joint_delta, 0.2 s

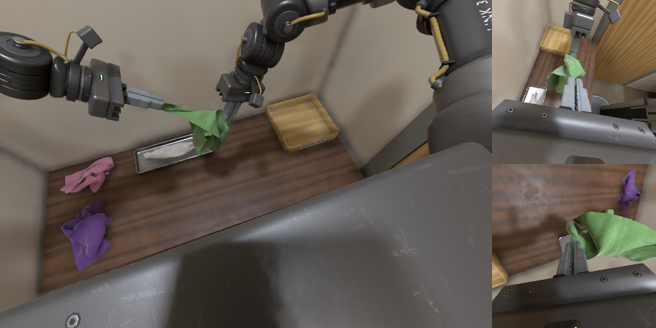R joints 100 32 -114 109 -45 9 -18, 503 -108 343, 0 44 -90, -11 89 44, 3. L joints 113 35 -125 114 -12 17 -92, 496 49 460, -1 -77 -64, -100 0 2, 2. Torso joints 945. Base. Camera 110 -22 821, 43 -16 -89, -34 -94 0

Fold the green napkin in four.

R496499499500497494512499 L509498499501493505494501 B500500500
